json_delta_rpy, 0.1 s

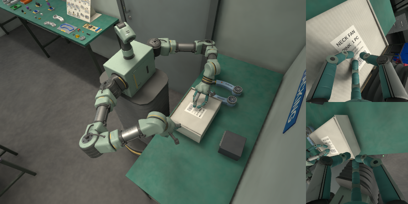R 442 -207 198, 0 42 -91, -77 -58 -27, 9, tips 0 -27 147, 7 -1 145, -5 -2 146. L 460 51 109, -2 -65 -76, -9 -76 65, 16, tips 0 16 147, 16 -8 147, -8 -11 145. Base. Camera 688 -555 1038, -41 42 -81, 81 58 -10

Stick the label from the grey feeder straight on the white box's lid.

{"left": {"position": {"x": -4.9, "y": -0.2, "z": -0.1}, "grip": 0.16, "middle": {"middle_x": -0.4, "middle_y": 1.0, "middle_z": 0.3}}}
